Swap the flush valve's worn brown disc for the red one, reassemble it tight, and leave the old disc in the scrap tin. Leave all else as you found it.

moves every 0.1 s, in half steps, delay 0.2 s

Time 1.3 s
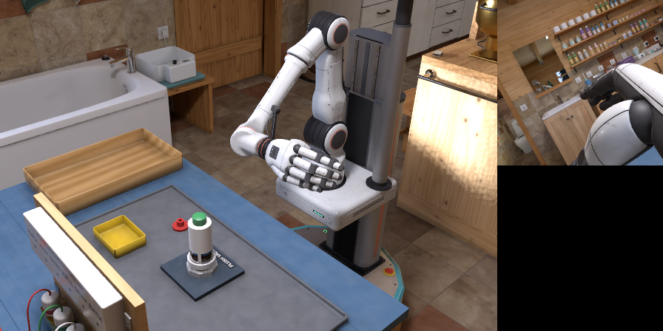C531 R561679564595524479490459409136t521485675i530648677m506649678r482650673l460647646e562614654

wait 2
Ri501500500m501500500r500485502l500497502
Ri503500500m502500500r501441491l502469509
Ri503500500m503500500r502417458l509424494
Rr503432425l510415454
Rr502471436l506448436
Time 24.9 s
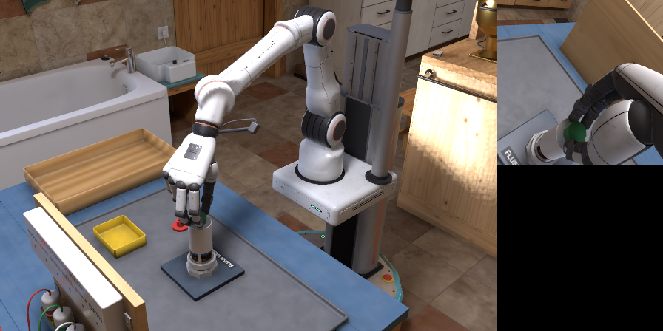C531 R474689523500600500472500404027t522542676i534590678m509591678r486560580l469559572e547605630

R497496503500442500500
R497496503499434498500
R497496503499426498500t498515496r500501499
R497496503499420498500
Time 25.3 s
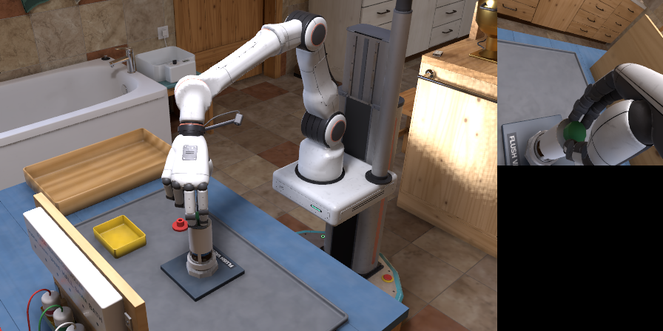C531 R473689523499600500509500400027t522542676i534590678m509591678r486560580l469559572e538609624

R497496503501416497500
R497496503501416497500
R496496501501418497500
R496496501501424497500
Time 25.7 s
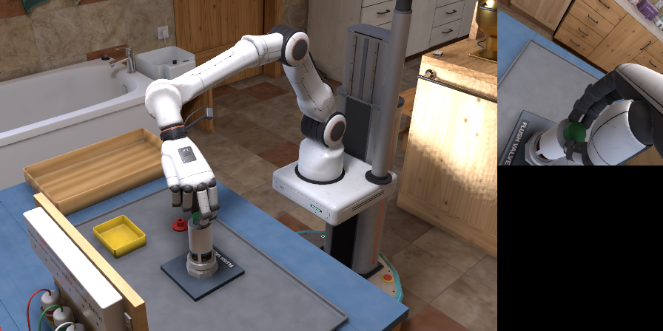C531 R473689523499600499564500423027t522542676i534590678m509591678r486561579l469559572e523619613

R498496501502436499500
R498496501504454499500
R499496503504472499500
hold
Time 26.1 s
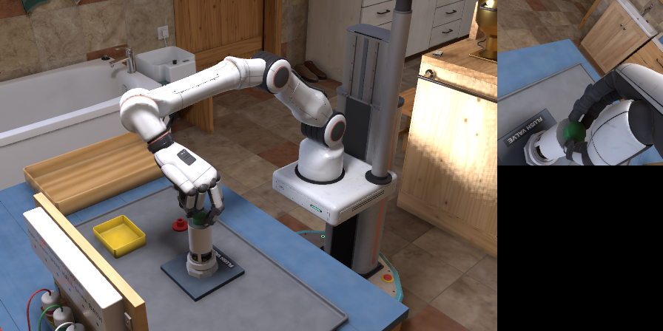C531 R473689523499600498593500464027t522542676i534590678m509591678r486561579l469559572e514633601

R499496503502496499500
hold
hold
hold
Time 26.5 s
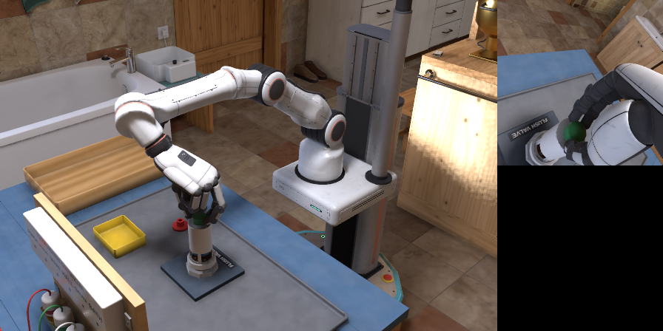C531 R473689523500600499596500473027t522542676i534590678m509591678r486561579l469559572e512636599

R499496503500504500500t499507498i499495499m500495498
R499496503500508500500t500501500i500501500m500499500
R499496503500512500500t500499500m500501500
R501496502500522500500t500498500i500501500m500501500
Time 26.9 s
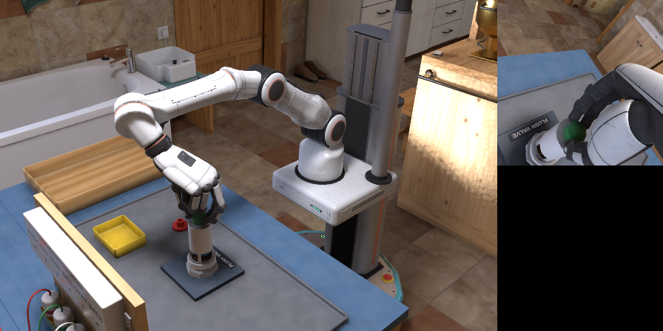C531 R473689523500600500596500470028t522542676i534591678m509592678r486561579l469559572e513635600

R501498504498540501500t500498500i500502500m500502500
R501498504498558501500t500498500i500503500m500502500
R499496504498570501500t500494500i500507500m500506500r500498505l501498504
R501496504498580501500l500498504
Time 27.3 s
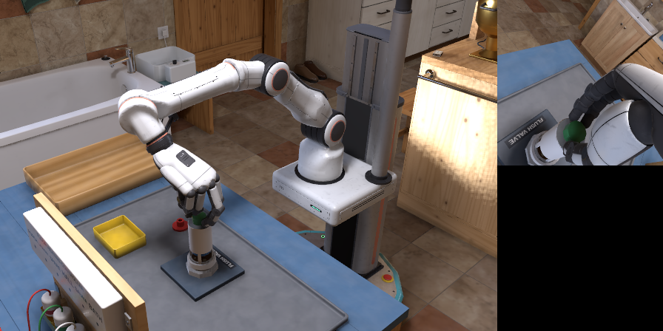C531 R473689523501600501580500440035t522539676i534594678m509595678r486561579l469559572e517626606

R501494504497584503500r500498510l501497508
R501494504497584503500r500499507l500499505
R501496504497580503500r500500505l500500504
R501498504497576503500r500500503l501500502
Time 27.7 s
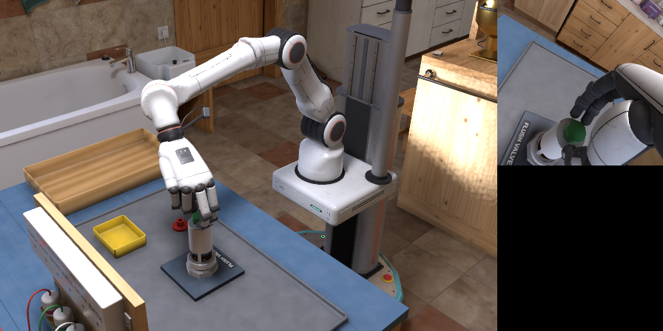C531 R473689523501600501531501405044t521534676i534599678m509599678r486558590l469556580e531613619

R503496503497570503500r500500503l501500502
R503496503497562503500l501500502
R503498503499556504500r500499502l500500502
R503498503499554504500
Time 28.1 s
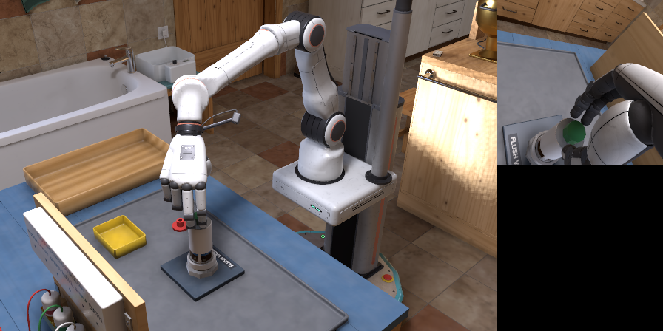C531 R473689523502600500486500401045t522534676i534599678m509599678r486558592l470556583e543606628

R503496501499550503500l500499501
R503496501499548503500
R503498501501546502500
R503498501501546502500
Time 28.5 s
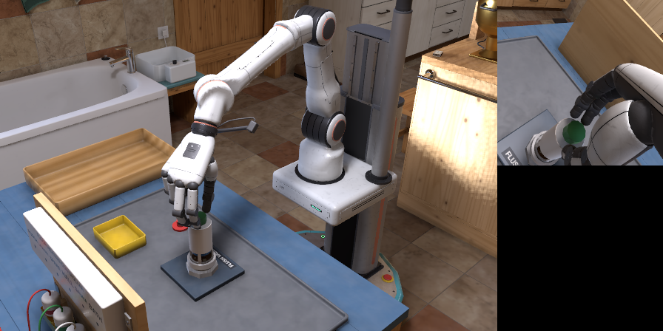C531 R474689523501600499445500416045t522533676i534599678m509599678r486557594l469555584e550604632

R501498502501548502500
R501498502503552501500
R500498500503554501500
R500498500503554501500
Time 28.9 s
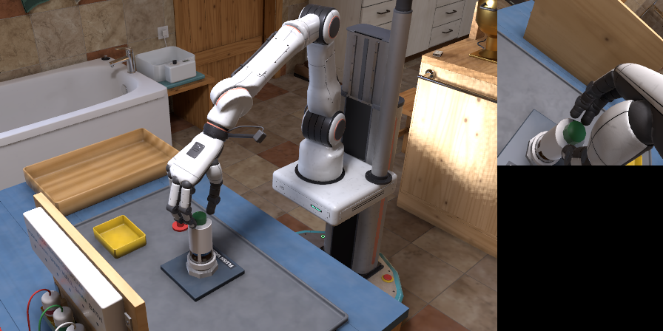C531 R474689523502600499421500438045t522533676i534599678m509599678r486557594l469555584e552604632

R501498502503560501500
R500498500503574503500
R500500500503586501500
R500500500503592501500
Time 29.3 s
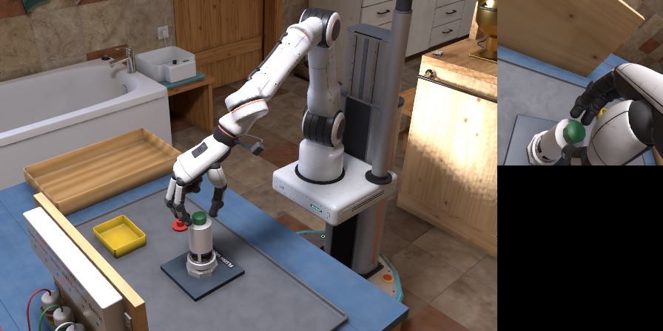C531 R474689523501600498401501489045t522533676i534599678m509599678r486557594l469555584e551605625

R498500501503590501500
R498500501504586501500
R501500502504582499500
R499500503502580499500
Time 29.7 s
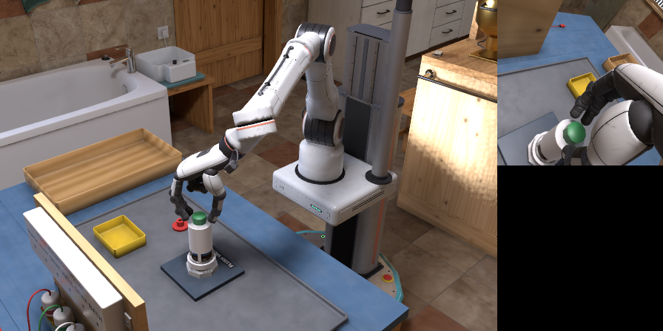C531 R473689522500600498411501545045t522533676i534599678m509599678r486557594l469555584e546613608

R499500503502572499500
R499502503503562497500
R499502504503556497500
R499502504501550497500
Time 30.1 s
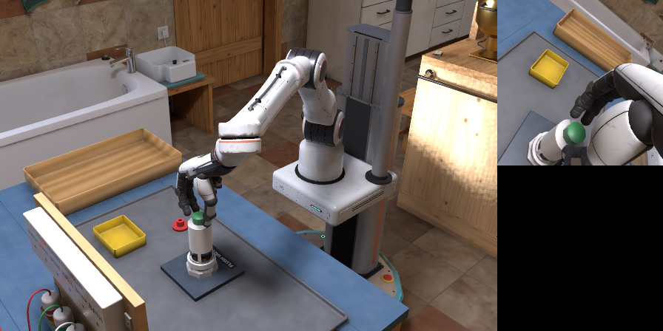C531 R473689522499600499446501584045t522533676i534599678m509599678r486557594l469555584e538626592

R501502504499542498500
R501502504499528498500
R501502502500514500500
hold
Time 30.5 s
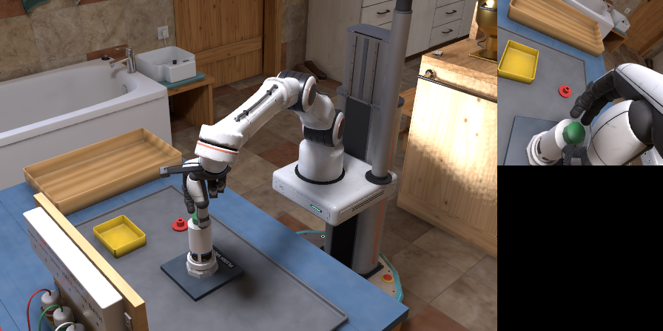C531 R473689522500600499475501597045t522533676i534599678m509599678r486557594l469555584e532636585

hold
hold
R501498504499496498500t500504501i500494500m500494500
R501498502499494498500t500509501i500488500m500488500
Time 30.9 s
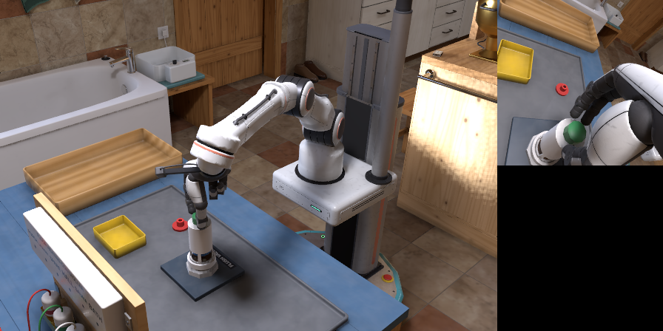C531 R473689522500600499476501597045t522533676i534599678m509599678r486557594l469555584e532637584

R499498503500492500500t500511500i500487500m500488500
R501498504500490500500t500506499i499493499m500498499
R503498503500482500500i499497499m500497498l501500500
R501498502500470500500t500510497i499495498m500494497r500500497l501501498
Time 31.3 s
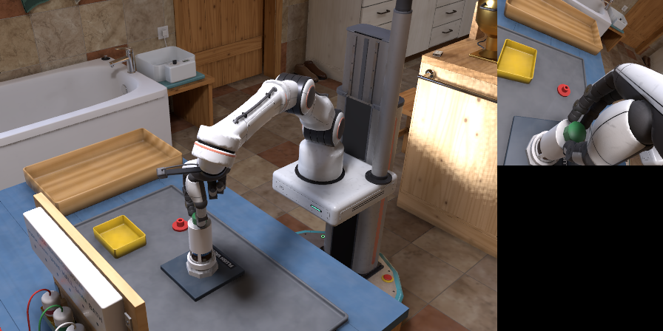C531 R473689522500600499470501595029t522540677i535589679m509591679r486557594l469555584e533635585

R501496502500456500500t500516496i498492498m500491497r500500496l501501496
R503496501498446501500t500518495i498490497m499490497r500500496
R501496502499440503500r500500496l501501496
R503494503499428503500r500500496l501501497
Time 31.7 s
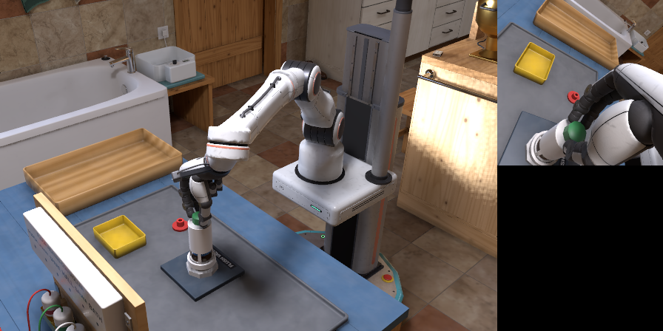C531 R473689522501600500443501582027t522541676i534589678m509590678r486557590l470556581e538626592

R503494503498420501500r500500496l501501497
R501494504498416501500r500501496l500501497
R501494504498412501500
R501494504496412501500r499501496l500501497
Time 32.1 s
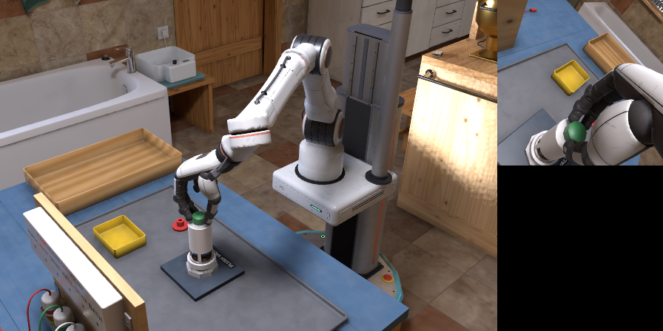C531 R473689522501600501405501531027t522542676i534589678m508590678r486558584l470558576e546613608

R502494506496408501500
R502494506496408501500r499501497l500501497
R502494506496422501500
R502494506496436501500t499517495r500502498
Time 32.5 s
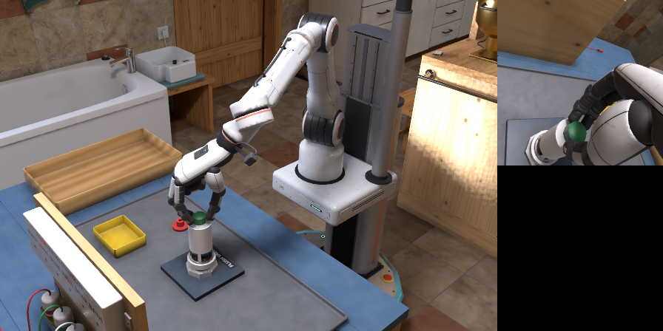C531 R473689523501600501404501472027t522542676i534589678m508590678r486558581l469559573e551605626

R501496504496446501500
R499496504498450501500
R500494506497450499500r499502499
R500496506497450499500
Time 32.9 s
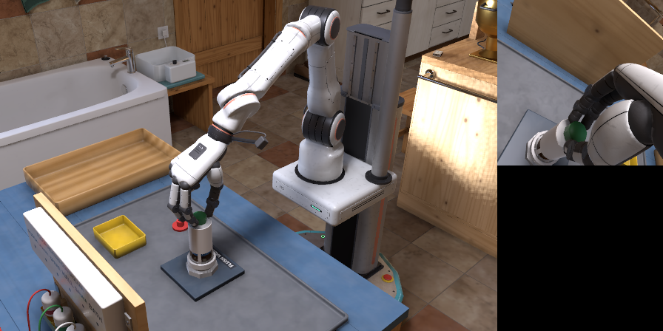C531 R474689523500600501428501431027t521542676i534589678m508590678r486560580l469559572e552604632

R497496505497452499500
R497496505498452501500
R497496505498452501500
R497496505499450498500
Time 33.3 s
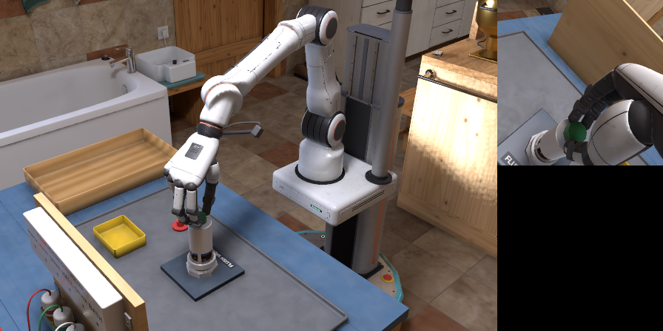C531 R474689523500600500454500411027t522542676i534589678m508590679r485561579l469559572e549604632

R497496505499446498500
R497494503497442499500
R497494503497440499500
R497496503499432498500
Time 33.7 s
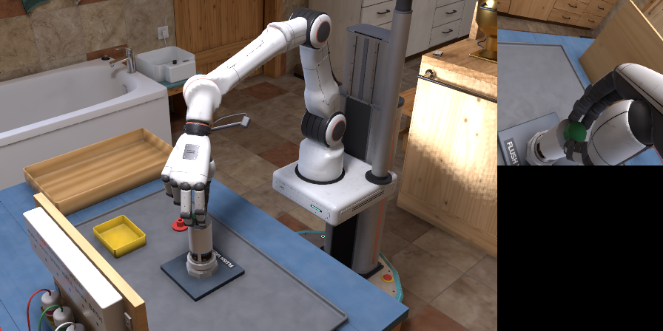C531 R474689523499600499498499400027t522542676i534589678m508590679r485561579l469559572e543606628

R497496503501426497500
R497496503501420497500
R497496503499420498500
R497496503499416498500
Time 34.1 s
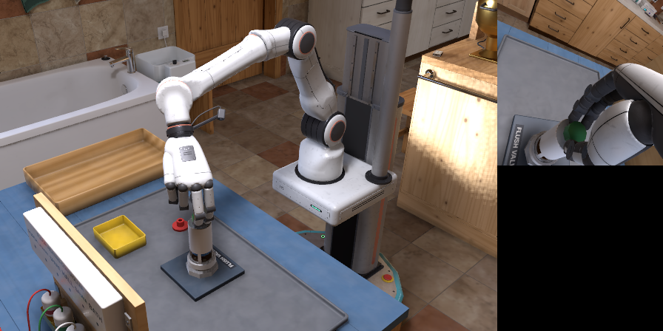C531 R473689523499600499551500414027t522542676i534589678m508590679r485561579l469559572e531613619

R496496501502420499500
R496496501504428499500
R498496501503440497500t498516496
R498496501501452497500
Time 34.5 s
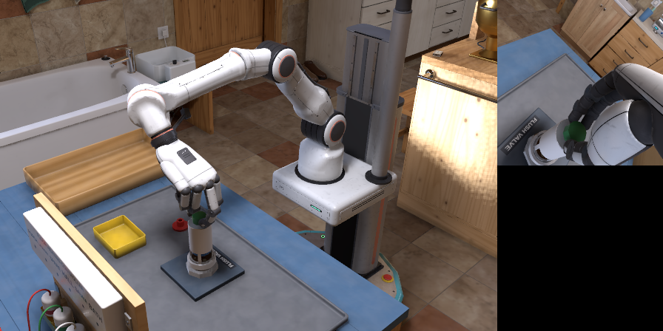C531 R473689523499600498587500450027t522542676i534589678m508590679r485561579l469559572e518626606

R499496503502468499500
hold
hold
hold
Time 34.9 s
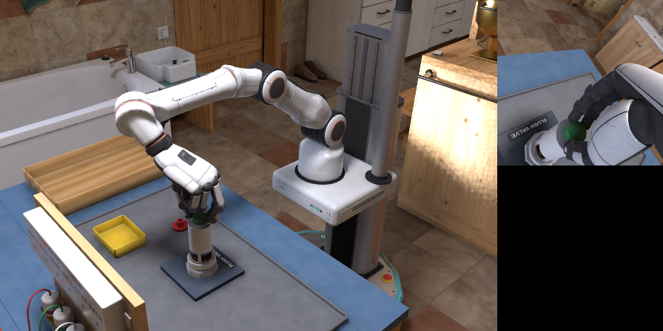C531 R473689523500600499596500473027t521542676i534589678m508590679r485561579l469559572e513635600

R498496501500502500500t499513497i499492498m500492497
R498496501500506500500t499505499i500497499m500497499
R499496503500514500500t500499500i500501500m500501500l500500501
R499496503500522500500t500499500m500501500l500500501
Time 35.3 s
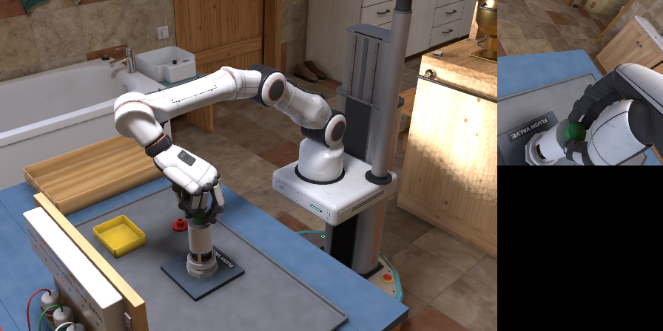C531 R473689523500600499596499471027t521541677i534589678m508591679r485561579l469559572e513636600

R499496503500540500500t500498500i499502500m500501500l501500500
R501498502498558501500t500498500i499502500m500502500l501500500
R501496504498570501500t500495500i499505500m500506500r500499501l501499501
R502496506499580503500t500494500i500508499m500507499r501497504l501497504
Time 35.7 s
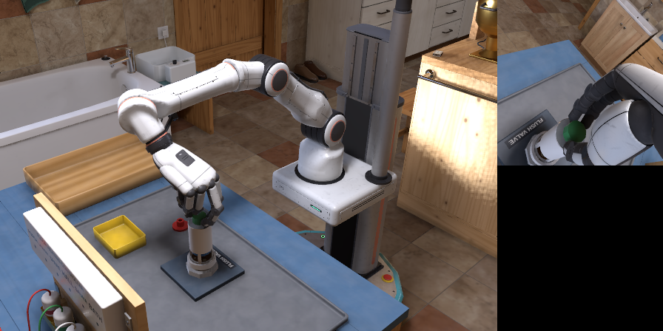C531 R473689522501600500584500445032t521539677i534593679m508593679r485561579l469559572e517627606

R501496504497584503500t500496500i500506499r500497509l502496505
R501494504495584504500r500497509l501498507
R501496504497580503500r500499504
R503496503497578503500i500499500m501500500r500500503l500500503
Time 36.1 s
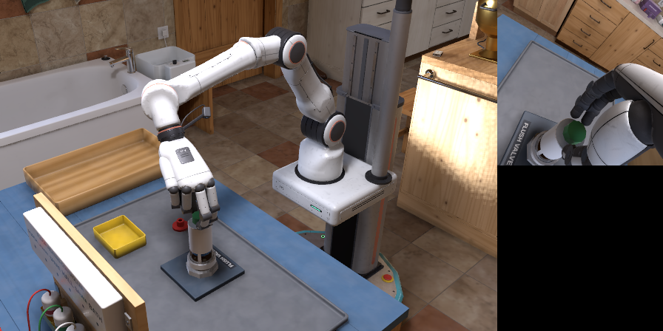C531 R473689523501600501538500407044t521534677i534600678m508600678r486557588l470555578e531613619

R503496503497568503500r500500503l501500502
R503496503497560503500l501500503
R501498504499556503500r500500503
R503498503499554503500l500500502
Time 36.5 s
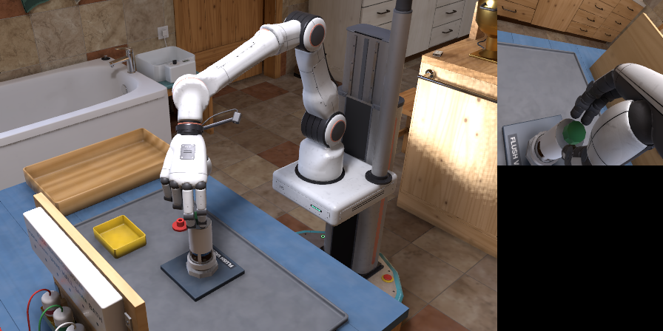C531 R473689523502600500486500401044t521534677i534599678m509600678r486557592l470555582e543606628

R503496501499550504500
R503496501501548504500r500500501
R503496501501548502500
R503498501501546502500
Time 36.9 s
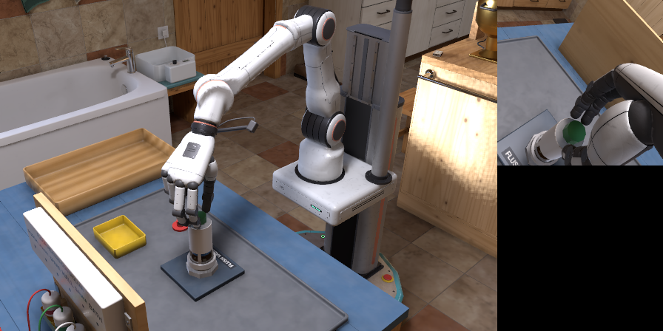C531 R473689523501600499449500414044t521534677i534599678m509600678r486557593l469555584e550604632

R501498502501548502500
R501500502501552502500
R500498500501552502500
R500498500503554501500
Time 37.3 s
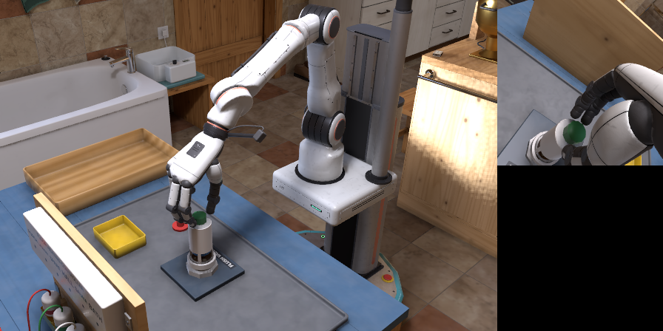C531 R474689523501600498418500442044t521534677i534599678m509600678r486557594l469555584e552604632

R501498502503560501500
R500498500503574501500
R500498500503586501500
R500500500503590501500
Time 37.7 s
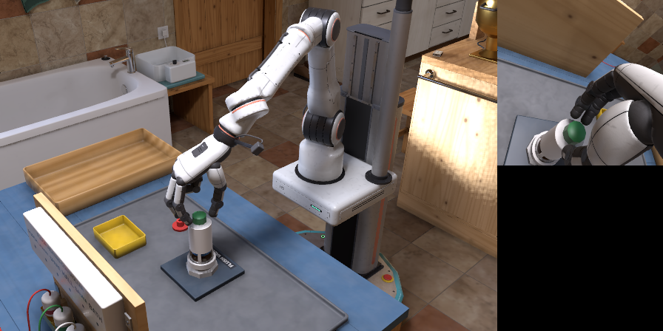C531 R474688523501600498402501481044t521534677i534599678m509600678r486557594l469555584e551605625

R500500500504590501500
R498500501504586501500
R501502502504580499500
R499502503504578499500
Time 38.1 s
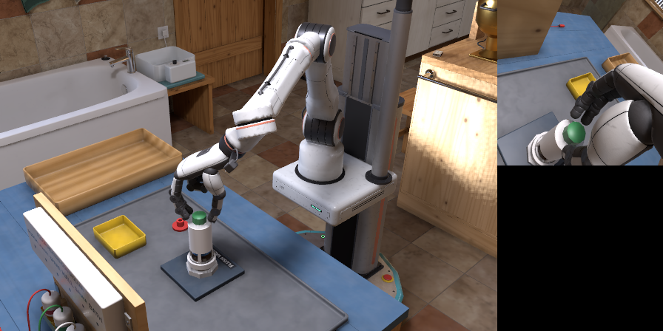C531 R473688522499600498414501551044t521534677i534599678m509600678r486557594l469555584e546613608

R499500503501572497500
R499502503501562497500
R499500504501556497500
R501502504501550497500
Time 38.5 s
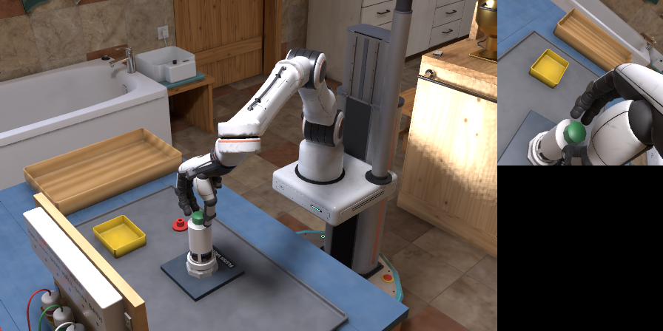C531 R473688522499600498446501584044t521534677i534599678m509600678r486557594l469555584e538626593

R501502504502542499500
R501504504502530499500
R501504502499514498500
hold
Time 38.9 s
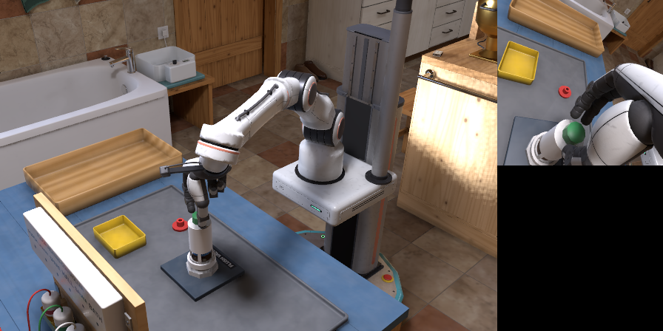C531 R473689522499600499475501597044t521534677i534599678m509600678r486557594l469555584e532636585

hold
R501498504500496500500t500502500m500497500
R501498502502494499500t500508500i500494501m500492500
R501496502500494500500t500512500i500490501m500488500
